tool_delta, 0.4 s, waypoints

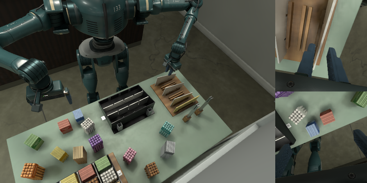R -270 633 328, 0 100 0, -95 0 -32, 110. L 292 840 714, 0 100 0, -52 0 86, 22. Base. Camera 957, 9 83 54, 99 -10 0

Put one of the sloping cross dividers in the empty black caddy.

R500500500 L500500548501500500500 B500500500
